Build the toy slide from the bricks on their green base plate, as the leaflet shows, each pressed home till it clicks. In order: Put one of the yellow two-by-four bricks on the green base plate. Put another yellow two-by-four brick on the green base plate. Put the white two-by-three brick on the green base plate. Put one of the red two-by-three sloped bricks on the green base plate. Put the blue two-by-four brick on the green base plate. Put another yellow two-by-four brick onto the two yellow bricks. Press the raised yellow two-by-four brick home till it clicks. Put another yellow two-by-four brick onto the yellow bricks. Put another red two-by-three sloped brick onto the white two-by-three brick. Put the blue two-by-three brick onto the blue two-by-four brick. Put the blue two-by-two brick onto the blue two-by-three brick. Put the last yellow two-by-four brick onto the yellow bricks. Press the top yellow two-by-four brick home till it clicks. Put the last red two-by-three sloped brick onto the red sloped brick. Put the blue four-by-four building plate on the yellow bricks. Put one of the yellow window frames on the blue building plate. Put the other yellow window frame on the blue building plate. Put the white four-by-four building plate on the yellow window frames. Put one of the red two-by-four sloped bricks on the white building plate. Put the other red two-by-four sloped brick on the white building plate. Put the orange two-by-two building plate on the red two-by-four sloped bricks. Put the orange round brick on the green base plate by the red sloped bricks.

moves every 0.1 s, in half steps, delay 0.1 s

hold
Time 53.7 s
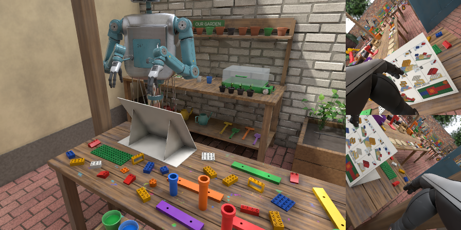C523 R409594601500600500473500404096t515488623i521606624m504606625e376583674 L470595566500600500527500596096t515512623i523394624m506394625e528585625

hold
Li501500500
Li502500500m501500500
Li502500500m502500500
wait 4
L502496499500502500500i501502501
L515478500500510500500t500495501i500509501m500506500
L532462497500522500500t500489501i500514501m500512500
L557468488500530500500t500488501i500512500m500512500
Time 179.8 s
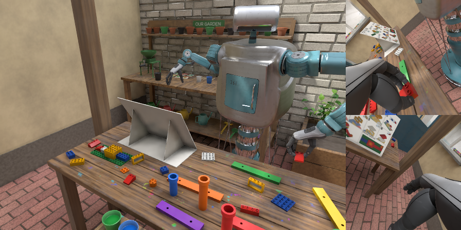C523 R503610657500600500409500458096t515488623i521606624m504606625e588589658 L628631446500600500590500457025t515473624i523433625m506433625e701544459

B514492478
B522488467
B529484456
B534480447
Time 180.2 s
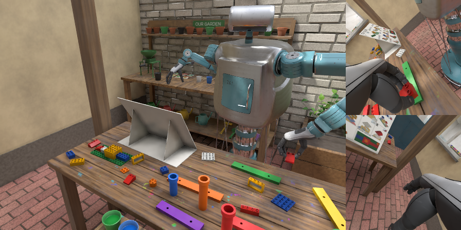C523 R503610663500600500407500463096t515488623i521606624m504606625e587589658 L614631444500600500588500452025t515473624i523433625m506433625e688544453

L498500501 B539476439
B543473432
B546471427
B548470424
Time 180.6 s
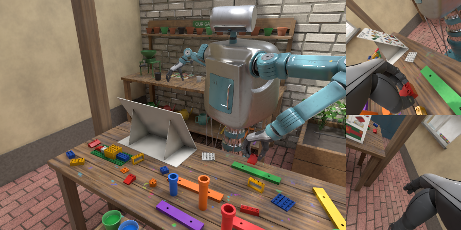C523 R504610679500600500402500481096t515488623i521606624m504606625e586589659 L574632444500600500578500437025t515473624i523433625m506433625e648544439

B549469423
B548469423
B547470424
B545472428
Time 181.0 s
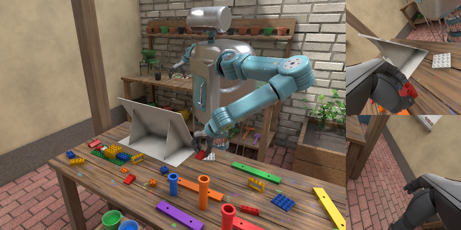C523 R509610699500600500400500504096t515488623i521606624m504606625e584589661 L522632454500600500561500421025t515473624i523433625m506433625e593544433

B542475434
B537478441
B532481449
B526484458
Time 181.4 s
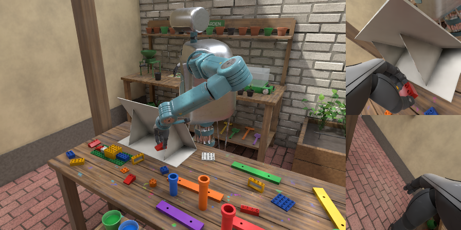C523 R517610716500600500403500524096t515488623i521606624m504606625e584589663 L480632473500600500543500410025t515473624i523433625m506433625e546544437

B520488469
B513493480
B506497492
hold
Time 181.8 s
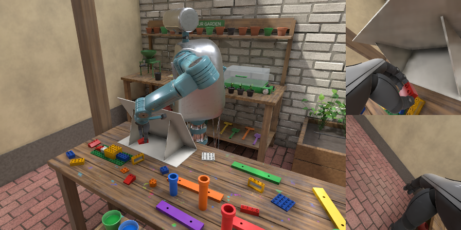C523 R523610723500600500406500534096t515488623i521606624m504606625e583589664 L462631486500600500534500406025t515473624i523433625m506433625e523544443

hold
hold
hold
L484478505500510500500
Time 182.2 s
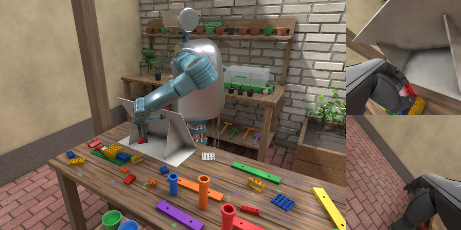C523 R523610723500600500406500534096t515488623i521606624m504606625e583589664 L462631486500600500534500406025t515473624i523433625m506433625e523544444

L467460512500520500500
L437466522500530500500
L413484530500534500500
L399496536500538500500
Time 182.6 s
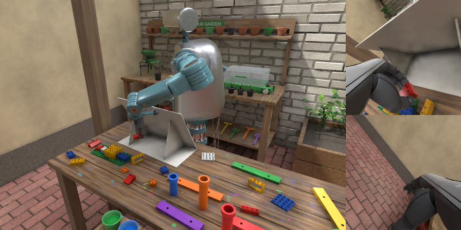C523 R523610723500600500406500534096t515488623i521606624m504606625e583589664 L455626488500600500522500402025t515473624i523433625m506433625e517547443

L398500538500538500500
L398504538500538500500
L398506538500538500500
L398516538499538502500e376536558
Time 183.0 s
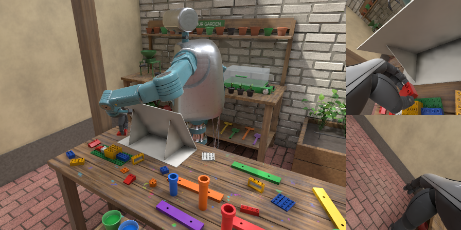C523 R523610723500600500406500534096t515488623i521606624m504606625e583589664 L434626496500600500494500400025t515473624i523433625m506433625e491557446

L401526535499538502500
L408544532499538502500
L421560527499536502500
L445572519497534501500
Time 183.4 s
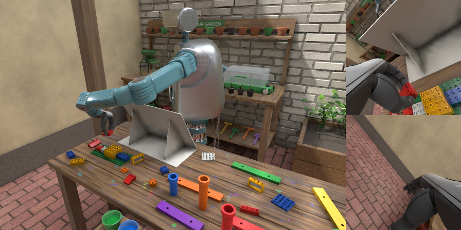C523 R523610723500600500406500534096t515488623i521606624m504606625e583589664 L413631503500600501467501406025t515473624i523433625m506433625e466565461

L468574511497528501500
L487564504499518502500
L496548500499510502500
L498528499
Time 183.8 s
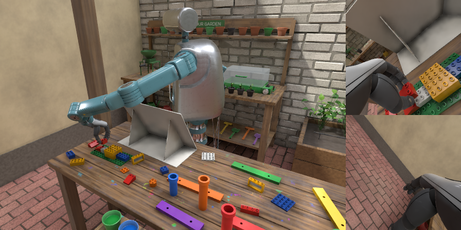C523 R523610723500600500406500534096t515488623i521606624m504606625e583589664 L405645506501600501448501414025t515473624i523433625m506433625e453574477

L498514499
hold
L501502498
hold
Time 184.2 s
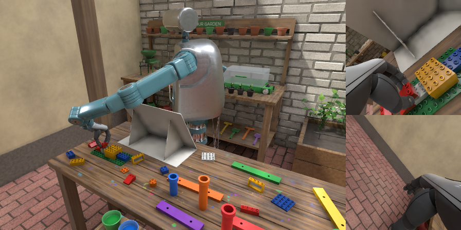C523 R523610723500600500406500534096t515488623i521606624m504606625e583589664 L405649506500600500447500415025t515473624i523433625m506433625e453576479

hold
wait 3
L503500499
Li498520493m500518492
hold
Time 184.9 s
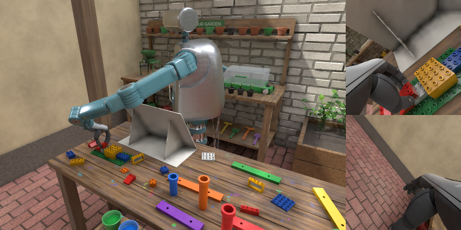C523 R523610723500600500406500534096t515488623i521606624m504606625e583589664 L405649506500600500447500415025t515473624i523433625m506433625e453576479

L500498500500502500500
hold
hold
L502502501500496500500
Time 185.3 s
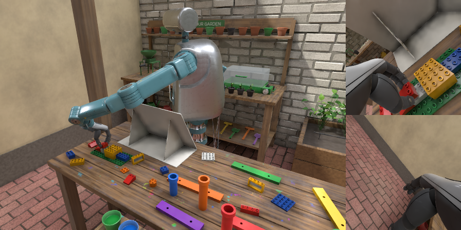C523 R523610723500600500406500534096t515488623i521606624m504606625e583589664 L405649506500600500446500416025t515473624i524433625m507433624e453576479

L504504502501494498500
L504508500
L502510501
L500510500
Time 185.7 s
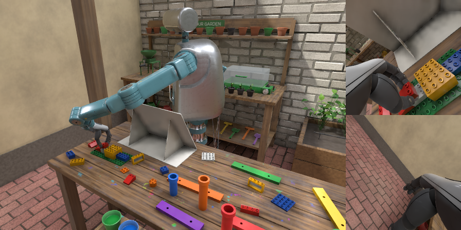C523 R523610723500600500406500534096t515488623i521606624m504606625e583589664 L406650506501600500448501414025t515473624i524433625m507433624e453576478

L500508500
L499506502
hold
L500502500
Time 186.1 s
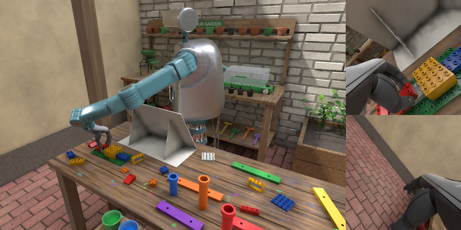C523 R523610723500600500406500534096t515488623i521606624m504606625e583589664 L406651506501600500448501414025t515473624i524433625m507433624e453577479

L504502497
L502502496
L499502497t505464484m498518492
L498508499
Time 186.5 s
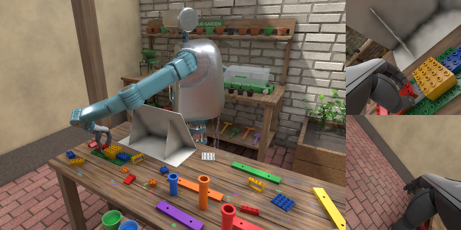C523 R523610723500600500406500534096t515488623i521606624m504606625e583589664 L406652506501600500448501414025t515473624i524433625m507433624e453577479

L498514499
L498520499
L498526499
hold
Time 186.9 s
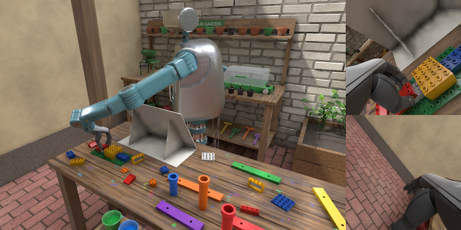C523 R523610723500600500406500534096t515488623i521606624m504606625e583589664 L406652506501600501448501414025t515473624i524433625m506433624e453578480

Lm499517493
hold
hold
R498498499 L496524498497500496500
R498496499 L496524498496500496500
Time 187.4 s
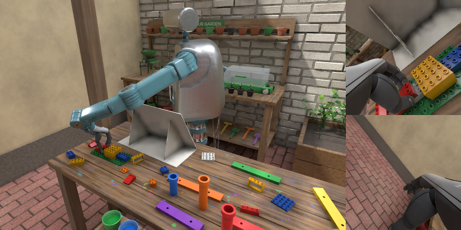C523 R523610723500600500406500534096t515488623i521606624m504606625e583589664 L406653506501600501448501414025t515473623i524433625m506433624e453578481

L498524499496500496500
L500524500
hold
hold
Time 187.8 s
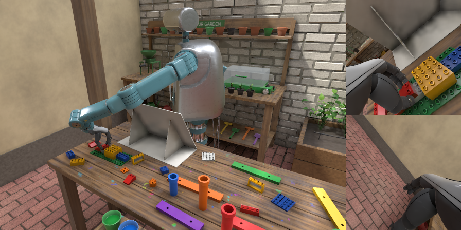C523 R524610723500600500406500534096t515488623i521606624m504606625e583589664 L405653506504600499448501415025t515473623i524433625m506433624e451579484

L501520498501498503500
L501516498504498506500e508498484
L501514498e506496488
L498510499
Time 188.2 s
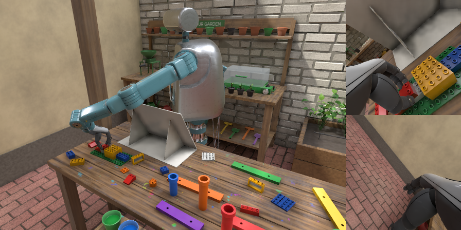C523 R523610723500600500406500534096t515488623i521606624m504606625e583589664 L406653506501600501448501414025t515473623i524433625m506433624e452578481

L498506499
L498502499t503472490i498515495m499513495
Lt501490498i499505499m500505499
Lt500501500i500499500m500499500
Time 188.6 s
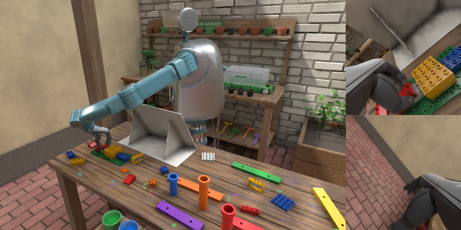C523 R523610723500600500406500534096t515488623i521606624m504606625e583589664 L405653506501600501448501414026t515473623i524433625m506432624e452577480

Lt500501500i500499500
Lt500501500i500498500m500498500
Lt500502500i500498500m500498500
Lt500506500i500495500m500495500
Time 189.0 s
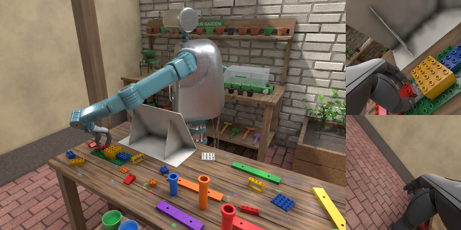C523 R523610723500600500406500534096t515488623i521606624m504606625e583589664 L405653506501600501449501414031t515475624i524430625m506430625e453577480

Lm500495500
Lt500503500i500498500m500497500
Lm500500501
L500496500
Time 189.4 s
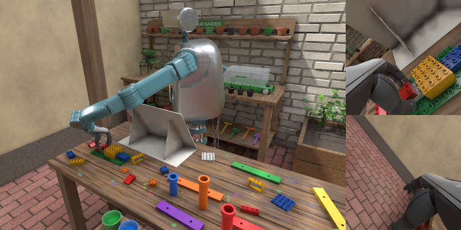C523 R523610723500600500406500534096t515488623i521606624m504606625e583589664 L405653506501600501449501414040t515480624i524426625m506425625e453577480

L502476501500498500500
L500456500500492500500t500500501
L498456499500478500500
L496470500500466500500t500502500i500497500m500498499
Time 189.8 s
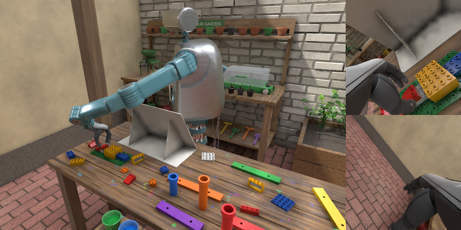C523 R523610723500600500406500534096t515488623i521606624m504606625e583589664 L405647506501600501452501412039t515480624i524427625m506426626e454575477

L492478498500462500500m500498500
L487480498500462500500m500498500
L484482496500460500500
L482484495502460501500
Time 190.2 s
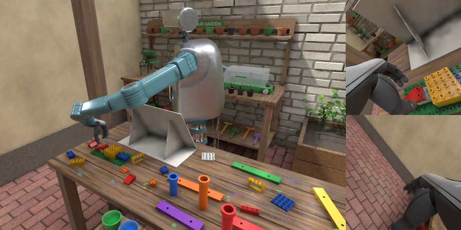C523 R523610723500600500406500534096t515488623i521606624m504606625e583589664 L403642506501600500478500402043t515482624i524424625m506424625e459572470

L479486496502460501500e515486479
L479490498500460500500
L477492497500460500500
L477494497500462500500
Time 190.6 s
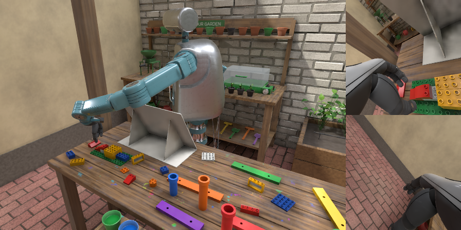C523 R523610723500600500406500534096t515488623i521606624m504606625e583589664 L399639505500600500507500400044t515482624i524424625m506424625e462570465

L476496494500462500500
L476496494499462502500
L475498496499460502500
L475498496500460500500
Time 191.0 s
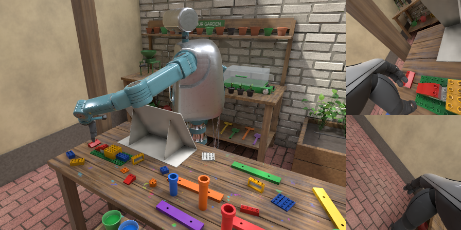C523 R523610723500600500406500534096t515488623i521606624m504606625e583589664 L394638504500600500535500406044t515482624i524424625m506424625e464569463

L475500496500460500500
L477500497500462500500e503486495
L475500496502462501500
L475500496502460501500
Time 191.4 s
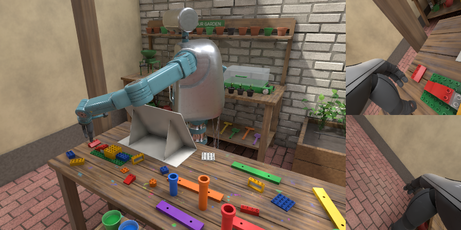C523 R523610723500600500406500534096t515488623i521606624m504606625e583589664 L389638503500600500560500420044t515482624i524424625m506424625e465567462

L475500496499460502500
L475500496499460502500
L475500496500460500500
L477500497501460498500
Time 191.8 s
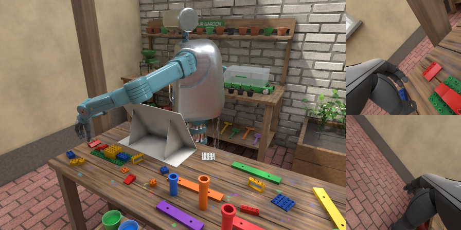C523 R523610723500600500406500534096t515488623i521606624m504606625e583589664 L383638502499600500580501441044t515482624i524424625m506424625e464565462

L477500497500460500500
L475500496500460500500
L475500496500460500500e484492514
L475500496500460500500e483494516
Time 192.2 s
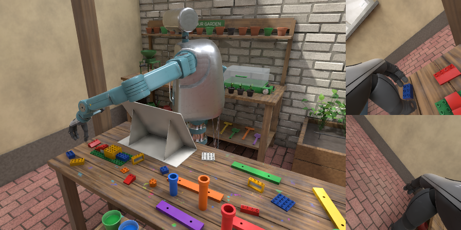C523 R523610723500600500406500534096t515488623i521606624m504606625e583589664 L378638501500600500594500466044t515482624i524424625m506424625e462563464

L474498498500460500500
L475500496500460500500
L475500496500460500500
L475502496500460500500
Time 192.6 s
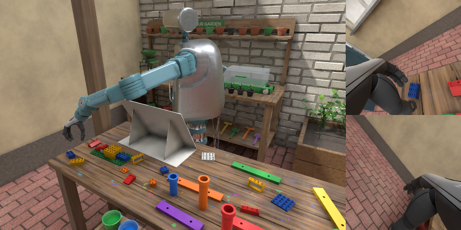C523 R523610723500600500406500534096t515488623i521606624m504606625e583589664 L373638501500600500600500494044t515482624i524424625m506424625e458563467

L475502496500460500500
L475502496500460500500
L476506494500460500500
L477508497499460502500
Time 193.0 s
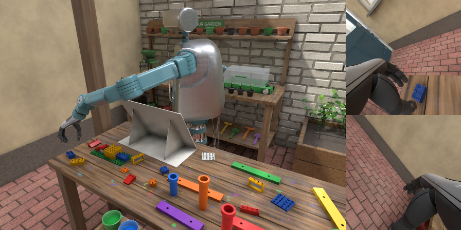C523 R523610723500600500406500534096t515488623i521606624m504606625e583589664 L368639500500600500597500523044t515482624i524424625m506424625e454565473

L479512498497462501500
L481514497498462499500e475508545
L484516496500460500500e476508548
L487520498500462500500
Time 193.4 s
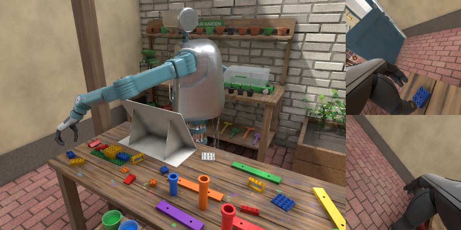C523 R523610723500600500406500534096t515488623i521606624m504606625e583589664 L364641499500600500587500549044t515482624i524424625m506424625e449568481

L494524499500472500500
L497526501500482500500
L500520500499490502500
L500512500499494502500
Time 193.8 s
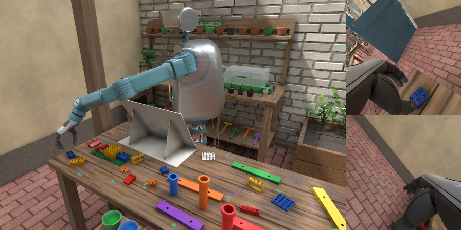C523 R523610723500600500406500534096t515488623i521606624m504606625e583589664 L362646499500600500576500565044t515482624i524424625m506424625e445571490

hold
hold
hold
L500518500
